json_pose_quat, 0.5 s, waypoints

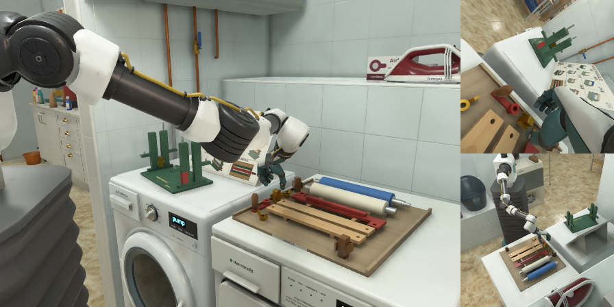R 436 -649 930, 22 -27 -94, 77 64 0, 46, tips 15 16 124, 21 77 125, 4 78 125, -13 78 121, -28 80 109. Base. Camera -565 -399 1306, 96 -11 -26, -12 -99 -2
{"arm": {"position": [0.436, -0.649, 0.930], "rotation": [0.160, 0.421, 0.890, -0.073], "gripper": 0.046, "thumb": [0.015, 0.016, 0.124], "index": [0.021, 0.077, 0.125], "middle": [0.004, 0.078, 0.125], "ring": [-0.013, 0.078, 0.121], "little": [-0.028, 0.080, 0.109]}, "base": [0.000, 0.000, 0.000]}

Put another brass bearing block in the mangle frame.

{"arm": {"position": [0.443, -0.656, 0.888], "rotation": [0.160, 0.422, 0.890, -0.074], "little": [-0.028, 0.079, 0.109]}}
